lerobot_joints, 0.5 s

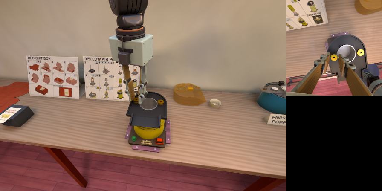R joints -38 32 104 0 44 56, 619 451 204, 0 0 -100, -31 -95 0, 33. Torso joints 52. Base. Camera 202 349 545, 77 13 -62, 14 -99 -3
{"j1.pos": -37.5, "j2.pos": 31.7, "j3.pos": 103.8, "j4.pos": -0.2, "j5.pos": 44.4, "j6.pos": 55.8, "grip.pos": 19, "t1.pos": 52.0, "forward.pos": 0.0, "left.pos": 0.0, "turn_left.pos": 0.0}

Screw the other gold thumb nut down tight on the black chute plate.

{"j1.pos": -37.5, "j2.pos": 31.7, "j3.pos": 103.8, "j4.pos": 0.0, "j5.pos": 44.4, "j6.pos": 9.6, "grip.pos": 19, "t1.pos": 52.0, "forward.pos": 0.0, "left.pos": 0.0, "turn_left.pos": 0.0}
